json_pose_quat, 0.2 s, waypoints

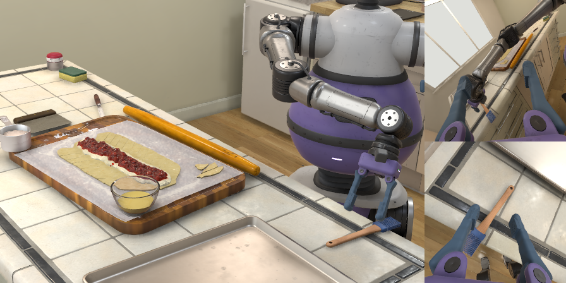R 660 44 64, 53 -21 -82, -38 -92 -1, 60. L 409 168 283, 13 -99 -7, -95 -10 -29, 100. Camera 2016 -8 797, -89 -20 -40, -23 97 2
{"right": {"position": [0.660, 0.044, 0.064], "rotation": [0.055, 0.935, -0.187, 0.296], "gripper": 0.060}, "left": {"position": [0.409, 0.168, 0.283], "rotation": [0.371, 0.471, -0.559, 0.573], "gripper": 0.100}}

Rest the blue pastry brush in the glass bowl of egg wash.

{"right": {"position": [0.659, 0.045, 0.059], "rotation": [0.048, 0.940, -0.162, 0.297], "gripper": 0.052}}
